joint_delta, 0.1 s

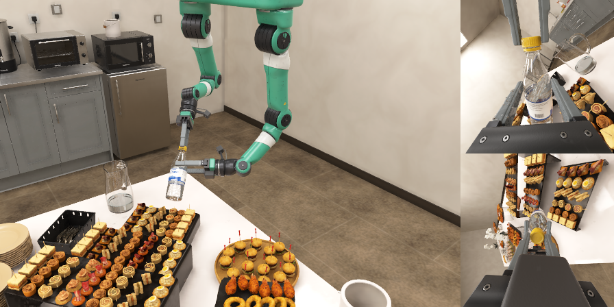R joints -25 -37 133 16 -46 73, 222 -43 337, 61 50 -61, -51 -34 -79, 30. L joints -9 -16 69 124 -51 -11, 279 -1 280, 66 -75 -3, -47 -39 -79, 59. Torso joints 508. Base. Camera 1088 1044 994, -65 -62 -45, -69 72 1

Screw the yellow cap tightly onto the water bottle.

R496501502495496435470 L498502494512496490496
